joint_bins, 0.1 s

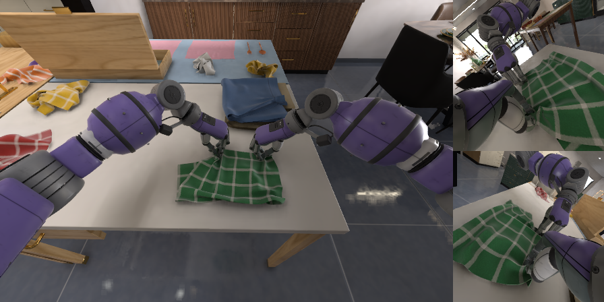R joints 86 44 -62 92 92 -66 -47, 518 -117 816, 0 0 -100, 14 99 0, 0, tips 12 49 119, 19 55 125, 3 58 125, -12 51 122. L joints 87 27 -58 79 88 -71 -52, 541 29 817, 0 -5 -100, 1 100 -5, 0, tips 16 -39 123, 21 -55 127, 2 -49 125, -12 -47 122. Torso joints 372. Base. Head 0 50. Camera 181 0 1247, 64 0 -77, 0 -100 0

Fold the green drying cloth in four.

130 128 130 128 132 124 126 0 128 128 128 128 128 128 128 127 128 128 128 128 130 129 129 132 129 126 132 0 128 128 129 128 128 128 128 128 128 128 128 128 128 128 128 128 128 128
